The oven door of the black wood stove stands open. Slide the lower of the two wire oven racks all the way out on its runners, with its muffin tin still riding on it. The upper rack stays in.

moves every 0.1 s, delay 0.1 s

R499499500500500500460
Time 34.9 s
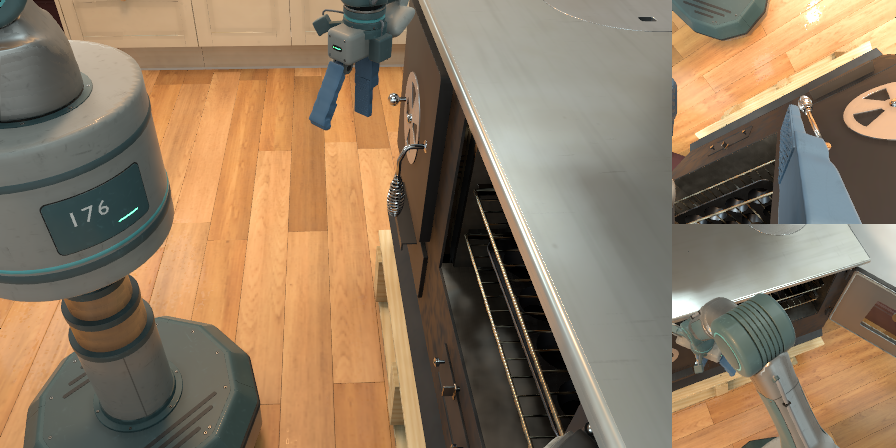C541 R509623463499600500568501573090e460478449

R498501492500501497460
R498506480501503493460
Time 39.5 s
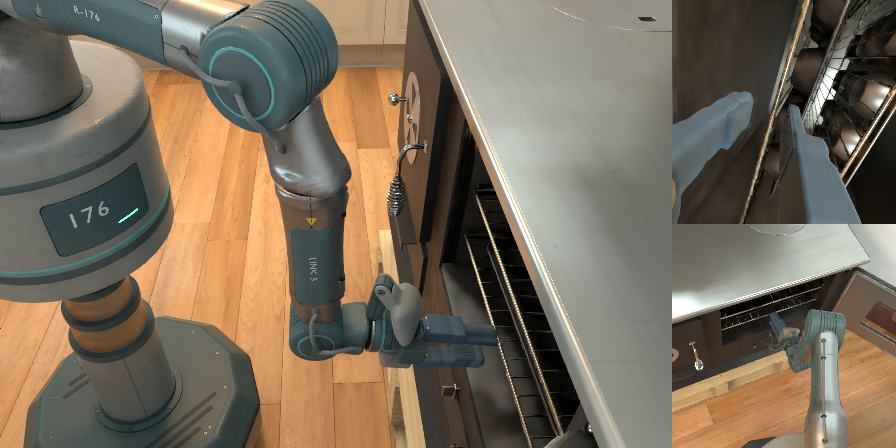C541 R557665379598517503517401500032e482560382

R515503501500500500468
R507503500
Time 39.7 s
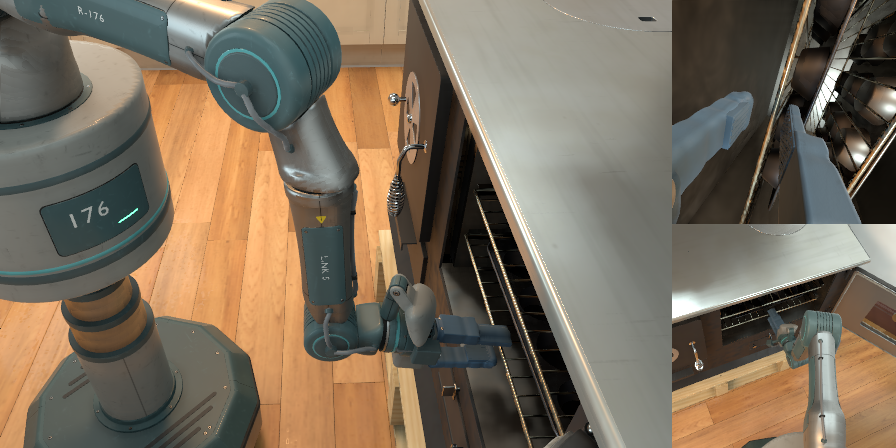C541 R562666379598517503517401500032e483562384

R501502500
hold
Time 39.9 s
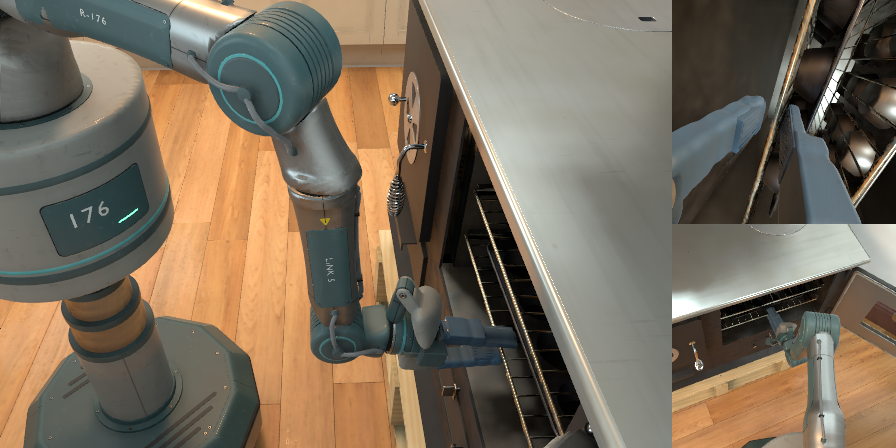C541 R562668379598517504517401500009e483563385

hold
hold
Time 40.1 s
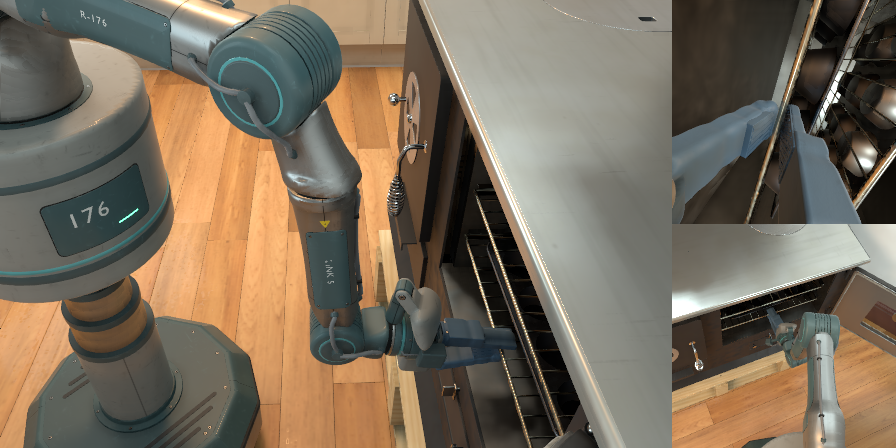C541 R562668379599517503517401500008e483563385

hold
hold
hold
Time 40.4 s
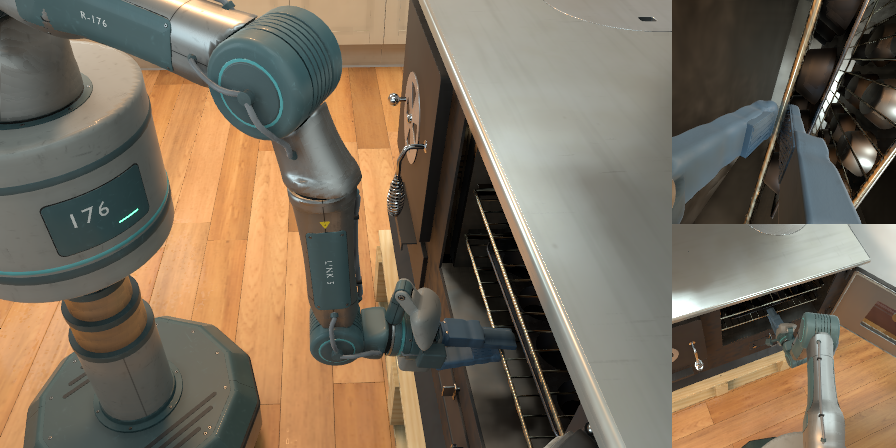C541 R562668379599516503516401500008e483564385

R498496500
hold
R498495500
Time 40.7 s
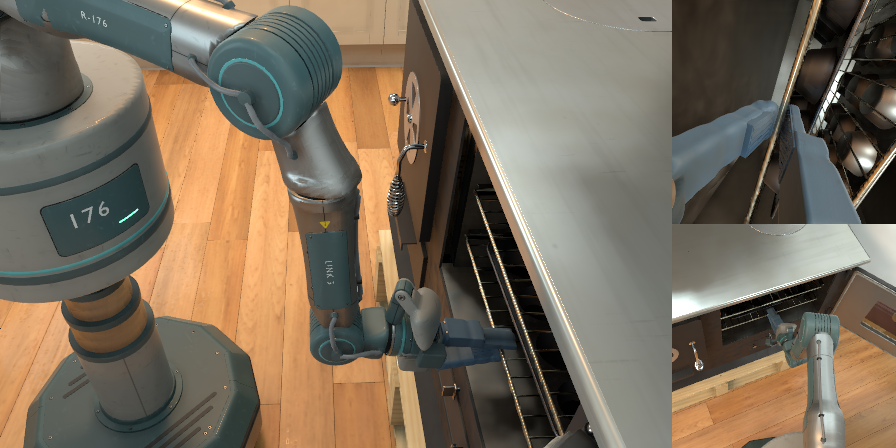C541 R562668379599516503516401500008e483564385

hold
hold
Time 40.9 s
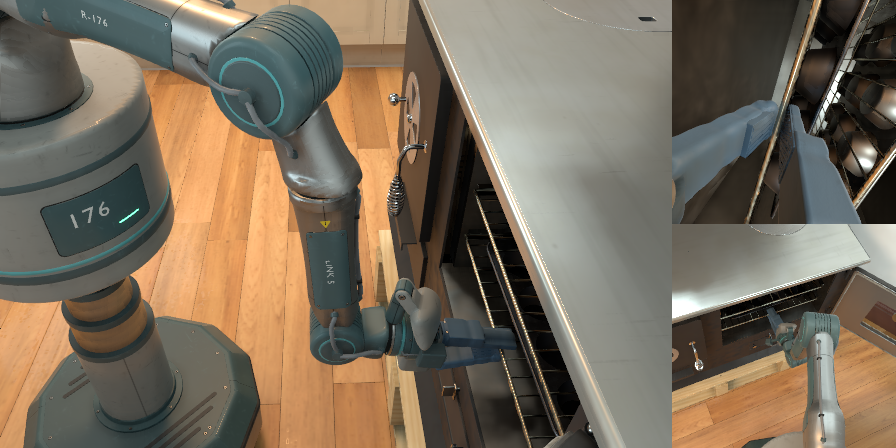C541 R562668379599517503517401500009e483563385

R491495500
R483496500
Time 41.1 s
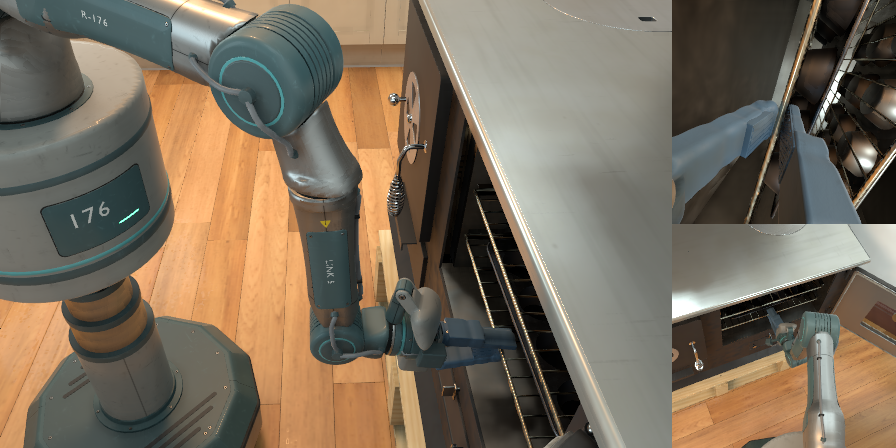C541 R562668379599517503517401500009e483563385

R471496499
R462496499
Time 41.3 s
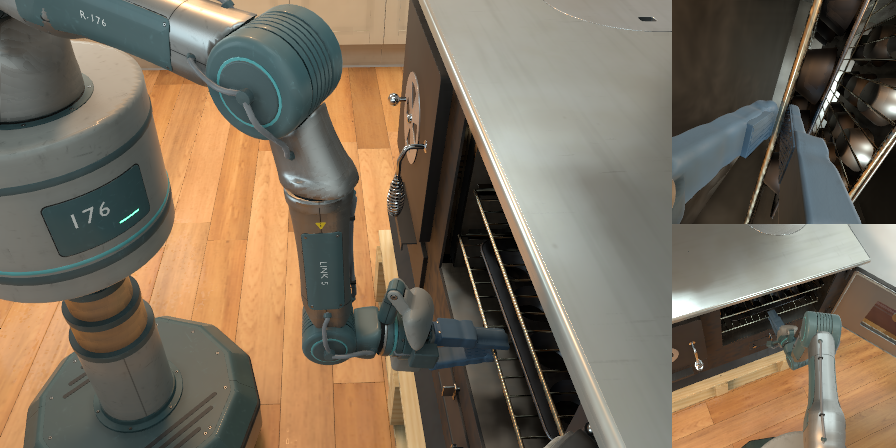C541 R557668379599516503516401501008e482563382

R452497498
R447497498
